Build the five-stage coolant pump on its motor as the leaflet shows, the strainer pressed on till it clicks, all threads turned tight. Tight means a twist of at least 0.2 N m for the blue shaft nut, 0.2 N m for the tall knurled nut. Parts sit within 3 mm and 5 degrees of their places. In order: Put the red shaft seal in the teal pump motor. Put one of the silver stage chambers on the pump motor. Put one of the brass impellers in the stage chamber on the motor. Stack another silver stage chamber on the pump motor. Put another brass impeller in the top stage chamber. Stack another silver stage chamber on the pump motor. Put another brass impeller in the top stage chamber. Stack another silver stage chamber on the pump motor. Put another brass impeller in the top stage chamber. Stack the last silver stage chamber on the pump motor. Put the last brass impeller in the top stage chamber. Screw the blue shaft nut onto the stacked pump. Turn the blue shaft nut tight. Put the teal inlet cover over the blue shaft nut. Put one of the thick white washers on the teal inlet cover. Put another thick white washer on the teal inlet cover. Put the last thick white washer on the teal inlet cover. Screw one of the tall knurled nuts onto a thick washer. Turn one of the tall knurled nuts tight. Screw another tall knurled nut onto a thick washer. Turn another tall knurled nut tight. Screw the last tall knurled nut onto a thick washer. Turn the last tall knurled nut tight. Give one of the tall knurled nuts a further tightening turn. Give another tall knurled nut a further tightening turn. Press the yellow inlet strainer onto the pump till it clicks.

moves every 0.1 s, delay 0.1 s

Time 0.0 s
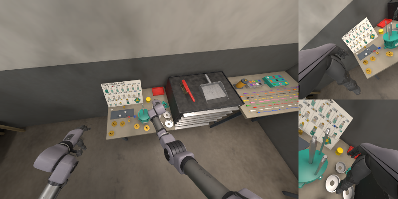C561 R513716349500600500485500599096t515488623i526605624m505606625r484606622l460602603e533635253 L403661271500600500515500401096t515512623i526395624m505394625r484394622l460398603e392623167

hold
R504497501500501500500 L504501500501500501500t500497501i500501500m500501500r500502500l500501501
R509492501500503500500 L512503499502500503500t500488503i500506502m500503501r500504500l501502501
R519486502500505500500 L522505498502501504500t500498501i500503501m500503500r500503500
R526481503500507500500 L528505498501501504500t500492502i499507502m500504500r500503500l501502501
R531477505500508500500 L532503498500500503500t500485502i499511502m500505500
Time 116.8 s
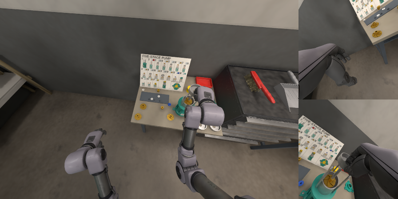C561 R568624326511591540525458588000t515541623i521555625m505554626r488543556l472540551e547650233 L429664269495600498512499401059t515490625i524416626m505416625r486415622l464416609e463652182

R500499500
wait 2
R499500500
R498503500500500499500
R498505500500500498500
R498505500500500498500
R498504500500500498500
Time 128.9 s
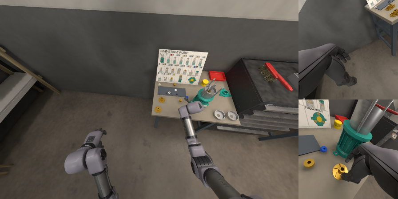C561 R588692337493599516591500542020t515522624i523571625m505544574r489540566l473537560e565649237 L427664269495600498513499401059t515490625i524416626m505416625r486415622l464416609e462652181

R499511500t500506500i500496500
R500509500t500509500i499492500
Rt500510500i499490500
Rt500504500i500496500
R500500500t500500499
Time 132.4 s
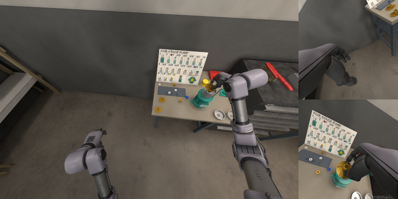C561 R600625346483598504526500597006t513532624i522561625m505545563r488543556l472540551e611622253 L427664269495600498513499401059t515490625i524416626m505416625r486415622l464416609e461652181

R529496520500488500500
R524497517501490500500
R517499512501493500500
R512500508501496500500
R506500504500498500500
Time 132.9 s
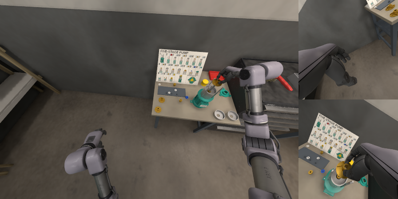C561 R612624354482598501507500600006t514532624i522561625m505545563r488543556l472540551e613614258 L427664269495600498513499401059t515490625i524416626m505416625r486415622l464416609e461652181

hold
hold
hold
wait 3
R500501501499500501500
R501503501498500503500
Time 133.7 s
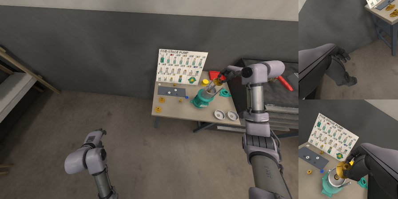C561 R613624355482598501506500600006t514532624i522561625m505545563r488543556l472540551e613614259 L427664269495600498513499401059t515490625i524416626m505416625r486415622l464416609e461652182

R501504502497500504500
R501505502496501505500
R500505501497501504500
R500505500
R501505500
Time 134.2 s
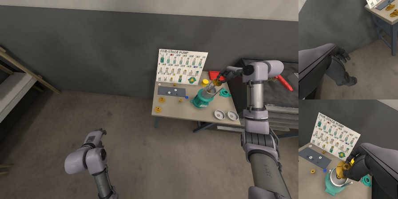C561 R613626356476597496507506600006t514532624i522561625m505545563r488543556l472540551e612613260 L427664269495600498513499401059t515490625i524416626m505416625r486415622l464416609e461652181

R501505500
R500505500
R500505500
R500505500
R500505500
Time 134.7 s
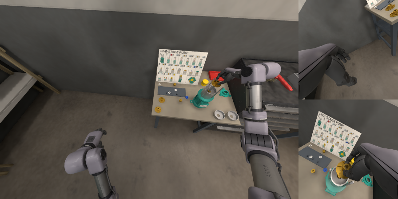C561 R613629356476597496507506600006t514532624i522561625m505545563r488543556l472540551e612614260 L427664269495600498513499401059t515490625i524416626m505416625r486415622l464416609e461652181

R500505500
R500505500
R500505500
R500505500
R500505500
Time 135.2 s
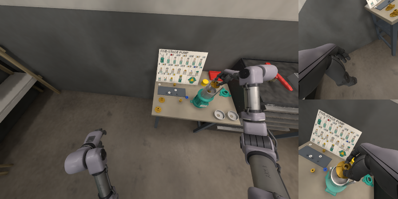C561 R613632355476597496507506600006t514532624i522561625m505545563r488543556l472540551e612615259 L427664269495600498513499401059t515490625i524416626m505416625r486415622l464416609e461652181

R500505501
R500503501
R500501500
hold
hold
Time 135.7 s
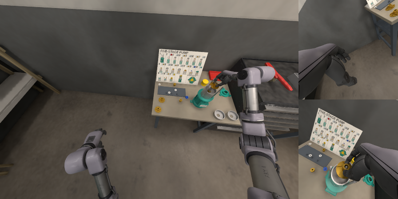C561 R613634356476597496507506600006t514532624i522561625m505545563r488543556l472540551e611616258 L427664269495600498513499401059t515490625i524416626m505416625r486415622l464416609e461652182

R500502501500497500500
R500504501500495500500
R500506501500493500500
R500507501500493500500
R500508501500494500500
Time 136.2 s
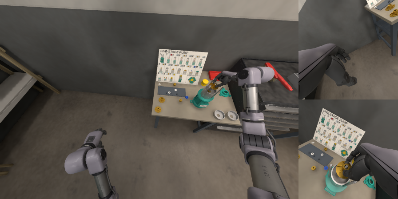C561 R613636356476597494498506600006t515531624i522560624m505545563r488543556l472540551e611615259 L427664269495600498513499401059t515490625i524416626m505416625r486415622l464416609e461652182

R500510500500496500500
R500515500i498483494
R500519500
R500519500500501500500
R500516500500502500500
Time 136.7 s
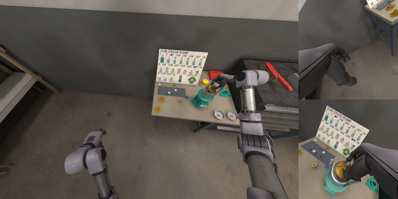C561 R613644356476597493495506600006t515532624i522560625m505545563r488543556l472540551e610618258 L427664269495600498513499401059t515490625i524416626m505416625r486415622l464416609e461652181

R499512500500504500500
R499509500500505500500
R500506500500505500500
R500504500500504500500
R499503500500503500500
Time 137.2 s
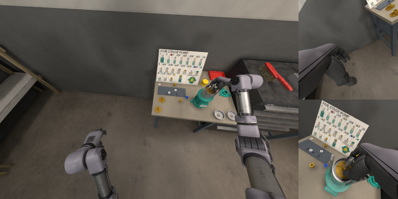C561 R613648356476597495502506600006t515532624i522560625m505545563r488543556l472540551e609620257 L427664269495600498513499401059t515490625i524416626m505416625r486415622l464416609e461652182

R499503500500503500500
R499504500
R499505500500502500500
hold
hold
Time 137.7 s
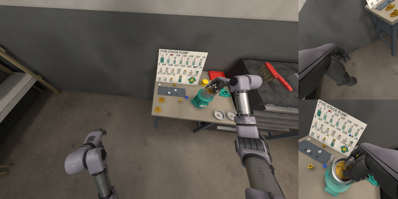C561 R613648356476597496506506600006t515531624i522560625m505545563r488543556l472540551e609621256 L427664269495600498513499401059t515490625i524416626m505416625r486415622l464416609e461652181

R499506500500494500500t505525491i499480491
R499507500500488500500t506532486i498473486
R499508500500491500500t505533485i498472485
R499509499t504535484i497471485
R499508499499503500500
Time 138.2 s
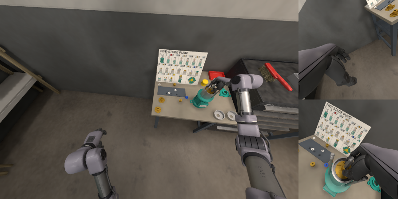C561 R613649356477597494495505600005t516532624i522559625m505545563r488543556l472540551e609619257 L427664269495600498513499401059t515490625i524416626m505416625r486415622l464416609e461652181

R499506499499507501500t504534485i498470484
R499506499500506501500
R499506499500503500500
hold
hold
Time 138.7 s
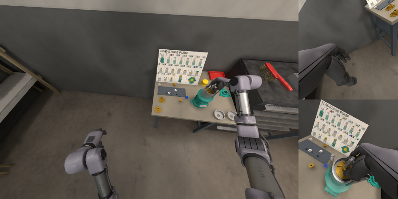C561 R613649356476597495502506600005t514532624i521559625m505545563r488543556l472540551e609620256 L427664269495600498513499401059t515490625i524416626m505416625r486415622l464416609e461652181

R500503499500502500500
R500500499500504500500t505526490i498477489
R500499499500504500500t502509498i499492497
Rt501499500i500499500
Ri500500499
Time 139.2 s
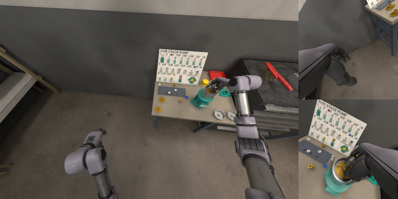C561 R613648355476597496507506600006t513531624i522560625m505545563r488543556l472540551e609621256 L427664269495600498513499401059t515490625i524416626m505416625r486415622l464416609e461652182

R500500500t500499500i500500499
hold
Rt500497500i500502500
Ri500503500
Ri500504500
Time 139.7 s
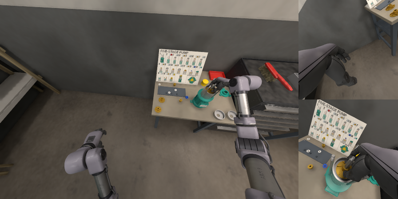C561 R613649355476597496507505600011t513528624i522562625m505545563r488543556l472540551e609621255 L427664269495600498513499401059t515490625i524416626m505416625r486415622l464416609e461652182

hold
R500498502
R500494502i500503500
R500487502i500504500
R500480502
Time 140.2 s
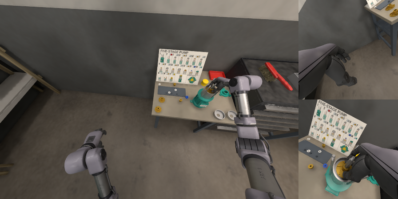C561 R613647355476597496507506600012t513527624i522564624m505545563r488543556l472540551e610620256 L427664268495600498513499401059t515490625i524416626m505416625r486415622l464416609e461652182

R501475502
R501470503
R501467503i500504501
R501472502t501499500i500501501m500499502r500499502l500499502
R500478499i500499501m500499506r500499505l501498505
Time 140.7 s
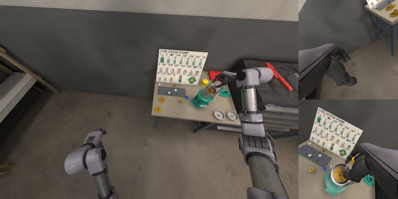C561 R613633356476597496507505600014t513527624i522567625m505544563r488542556l472540551e611616259 L427664269495600498513499401059t515490625i524416626m505416625r486415622l464416609e461652181

R500484499t501499500m500498507r500499505l501497506
R500488500t501500500m500500506r500499506l500499505
Rm500500505r500499505l500500503
Ri500501500m500501504r500499504l500500502
hold
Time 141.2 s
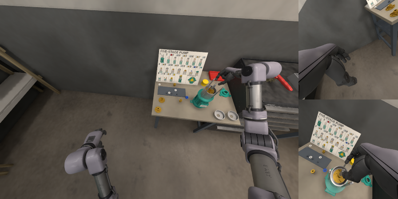C561 R613628356476597496507506600013t515526624i522566626m505543573r489540565l473538558e612614260 L427664269495600498513499401059t515490625i524416626m505416625r486415622l464416609e461652181

hold
R500500500r500500501
Rt500496501i500506501m500500504
Rt500485502i502518502m500504522
Rt500472501i503530500m500526543
Rt500468498i503529498m500552543
Rt501477497i502518497m500554525l500500501
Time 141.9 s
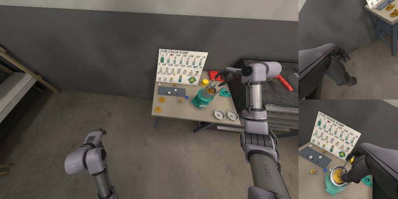C561 R613628356476597496507506600055t515505626i525592627m505558611r489540566l473538559e612614260 L427664269495600498513499401059t515490625i524416626m505416625r486415622l464416609e461652182

Ri501509498m500536506
Rt500496499m500516500
hold
R501500499t500501500i500497501m500497500
R507500498501501499500t500505501i499493501m500492500
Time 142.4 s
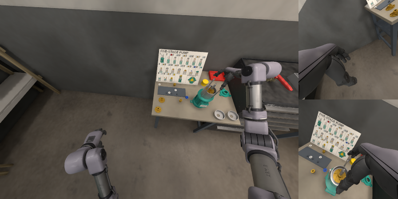C561 R613628356476597496507506600096t515488623i526606624m505606625r489540566l473538560e612614260 L427664269495600498513499401059t515490625i524416626m505416625r486415622l464416609e461652181

R515502496502503498500t500508501i499490501m500490500
R522507494504506498500t500510501i499490500m500490500
R527513492505507497500t500510500i499490500m500489500
R528520490505507496500t500510500i499490500m500489500
R527526488505508495500t500510500i499490500m500489500
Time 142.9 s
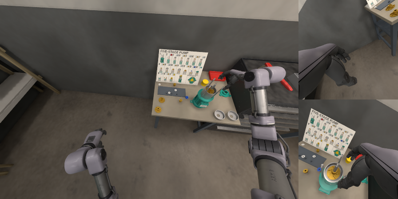C561 R623631353480598504515500599073t515502624i524589626m505590625r489540566l473538560e621613249 L427664269495600498513499401059t515490625i524416626m505416625r486415622l464416609e461652181

R527533485505509495500t500511500i499490500m500490500
R527538481506510494500t500511500i499490500m500490500
R526543477506512493500t500511500i499490500m500489500
R522544474506512493500t500510500i499489500m500489500
R517544470506512493500t500510500i499494500m500495500
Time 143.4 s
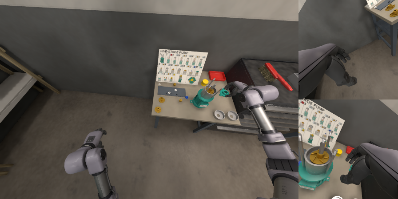C561 R638650344493598516532487594039t515518624i523573626m505572625r489540566l473538560e629613229 L427664269495600498513499401059t515490625i524416626m505416625r486415622l464416609e461652181

R512543467506511493500t500509500i499494500m500495500
R507543464505511493500t500502499i500496499m500497499l500500499
R503542462505512493500t501512496i499490497m500490497r500500498l500500498
R500538464504511493500t500501500i500499500m500499500r500499500l500499500
R499534467504510494500t500505500i500498500m500499500r500500499l500500501
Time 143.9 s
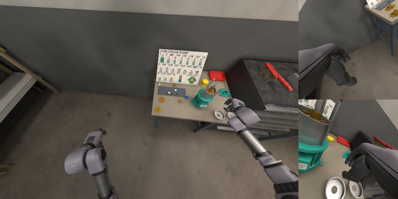C561 R643673326509596525548474583015t516531622i522561624m505562624r489540565l473538559e627620211 L427664269495600498513499401059t515490625i524416626m505416625r486415622l464416609e461652182

R499527474503508495500t501515496i499493498m500494498r500500498l500501498
R499522478502506495500t499498501i500502501m500502501r500500501l500501500
R499515485501504497500t499493502l500500501
R499510490501503498500m500505502
R500504496i500502500
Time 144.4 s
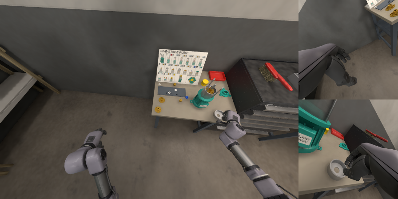C561 R643684314520594527555466576018t515531624i522564626m505564625r489540566l473538559e621627203 L427664269495600498513499401059t515490625i524416626m505416625r486415622l464416609e461652182

hold
R500500500
hold
hold
R497505502
R495511504
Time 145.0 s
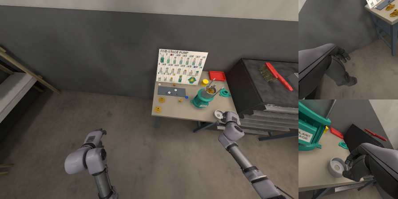C561 R642686314521594527556466576021t515529624i522565625m505565625r489540566l473538560e620628203 L427664269495600498513499401059t515490625i524416626m505416625r486415622l464416609e461652181

R494516505
R494518504
R496517503
R498516501500501501500t500503500i500498500m500498500
R499512500t500506500i500495500m500495500
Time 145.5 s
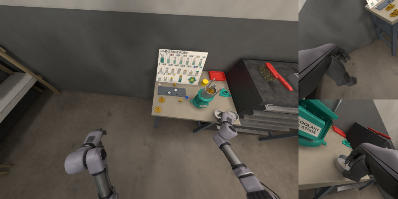C561 R640695316520594527556466575020t515529624i522564625m505564625r489540566l473538560e611635205 L427664269495600498513499401059t515490625i524416626m505416625r486415622l464416609e462652181

R499510500500500500500i500495500m500495500
Rt500505500i499495500m500494500
R500502500t500505500i499495500m500494500
Rt500505500i499494500m500494500
Rt500505500i499494500m500494500
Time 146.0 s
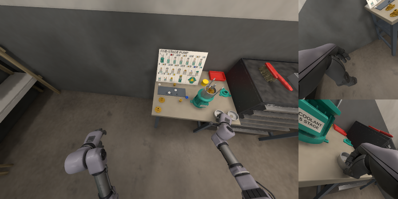C561 R640697316520594527556466575003t515537625i521556626m505556626r489540566l473538560e610637206 L427664269495600498513499401059t515490625i524416626m505416625r486415622l464416609e461652181

Rt500501499i500498499m500498499
Rt502516493i499493496m500492495r500500498l500500499
Rt504531485i499486493m500486491r500500497l500500497
Rt506539477i498481490m500481488r500500497
Rt506537479r500500497l500500497
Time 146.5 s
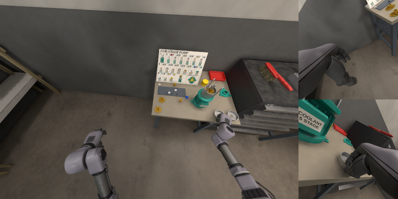C561 R640697315520594527556466575000t514541623i521554625m505554625r489540563l473538557e610637206 L427664269495600498513499401059t515490625i524416626m505416625r486415622l464416609e461652182

Rr500500497l500500498
R501498501i498480490m500481488r500500497l500500498
Rr500500497l500500498
hold
Rr500501497l500501498
hold
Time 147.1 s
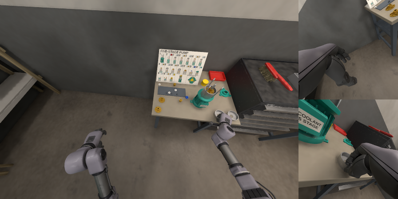C561 R640697316520594527556466575000t514541623i521554625m505554625r488540558l473538553e610637206 L427664269495600498513499401059t515490625i524416626m505416625r486415622l464416609e461652182

Rt506533482i499482491m500482489l500501498
R500495500t505526488i499486494m500486492r500501499l500501498
R500488500t505525488
R501482502r500502499l500501499
R501478505t505527487i499484493
R500472510t505530484i498481491m500483490
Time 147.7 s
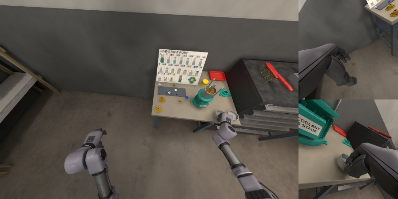C561 R640692316520594527556466575000t515541623i521555625m505554625r488542556l472540551e614634206 L427664269495600498513499401059t515490625i524416626m505416625r486415622l464416609e461652182

R500467514500499500500t505534481i498479490m500481488
R500461519t506535480i498478489
R500457523501499499500
R499453525501498499500
R497450525
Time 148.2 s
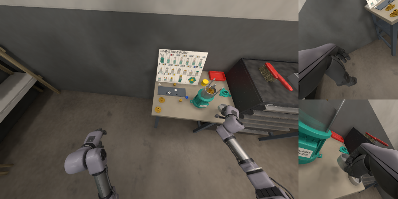C561 R640673325520594528555466576000t515542623i521555625m505554625r488543556l472540551e621626212 L427664269495600498513499401059t515490625i524416626m505416625r486415622l464416609e461652182

R496449523501498499500
R495451521501497499500
R494449521501496499500
R493448520501496499500
R491450518501496499500
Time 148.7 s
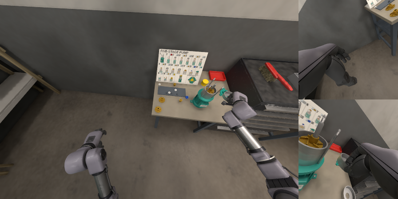C561 R637647337519594530550465579000t515542623i521554625m505554625r488543556l472540551e628617223 L427664269495600498513499401059t515490625i524416626m505416625r486415622l464416609e461652182

R490454515501496499500
R490459513501496499500
R491467509501497500500
R490475506501496500500
R488481505501495499500
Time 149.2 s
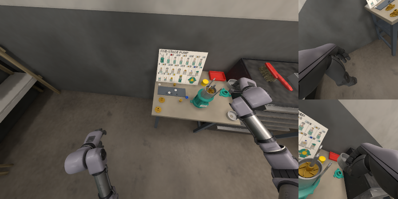C561 R632626343517593532545464582000t515542623i521555625m505554625r488543556l472540551e630611230 L427664269495600498513499401059t515490625i524416626m505416625r486415622l464416609e461652181

R483488505502495499500
R477493505502493499500
R472496504502491499500
R470498501502490499500
R472500500502490499500
